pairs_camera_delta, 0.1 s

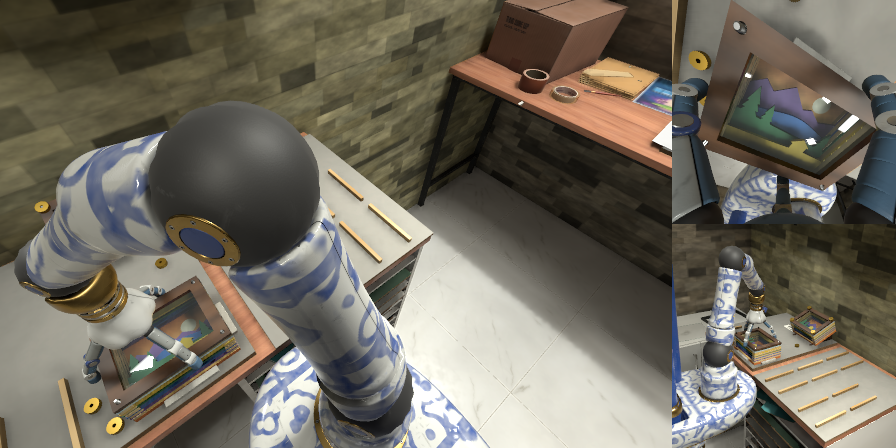R -320 206 573, 0 64 77, 78 -48 40, 142, tips 0 -91 140, 82 45 139, -83 46 139. Base. Camera 664, 0 -64 -77

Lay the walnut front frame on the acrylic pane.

position x=+0 y=-3 z=-3 thumb thumb_x=+0 thumb_y=-2 thumb_z=-1 index index_x=+2 index_y=+2 index_z=-2 middle middle_x=-1 middle_y=+1 middle_z=-1
